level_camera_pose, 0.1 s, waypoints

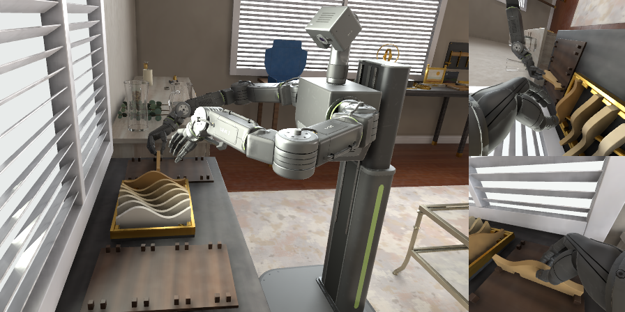R -268 497 1296, 12 77 -63, -98 0 -19, 11, tips 13 24 105, 18 46 106, 3 48 105, -11 46 103, -24 46 92. L -150 411 1036, -55 83 -5, 12 2 -99, 26, tips 13 -20 105, 18 -59 105, 3 -59 105, -11 -59 102, -23 -60 92. Base. Camera 1331, 2 36 93, 100 -6 0
R433624574512577437402500481011t500500500i500500500m500500500r500500500l500500500 L462603509445583495512502401026t500500500i500500500m500500500r500500500l500500500 B500500500

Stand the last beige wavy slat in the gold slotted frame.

R433623574513577437402500480000t502521493i499497497m501495499r501498499l500499500 L462603509445584496512502401026t500501500
